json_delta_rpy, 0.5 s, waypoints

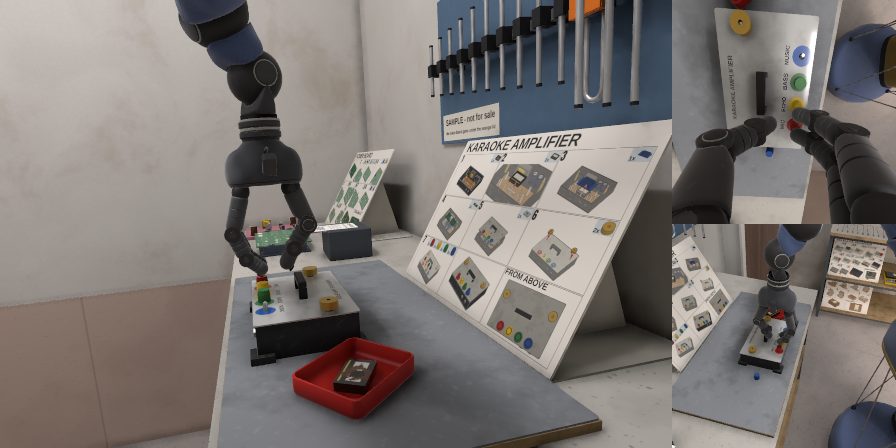R 608 -20 109, 0 0 -100, -96 27 0, 18, tips 0 -21 177, 15 19 178, -15 19 178. Base. Camera 419 -614 252, 45 88 -16, 88 -46 -7

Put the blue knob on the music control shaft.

{"arm": {"position": {"x": 51.0, "y": 86.6, "z": -25.8}, "rotation": {"roll": 0.2, "pitch": -0.2, "yaw": 0.0}, "thumb": {"thumb_x": 0.0, "thumb_y": -0.1, "thumb_z": 0.0}, "index": {"index_x": 0.0, "index_y": -0.4, "index_z": -0.1}, "middle": {"middle_x": 0.0, "middle_y": -0.9, "middle_z": 0.0}}}
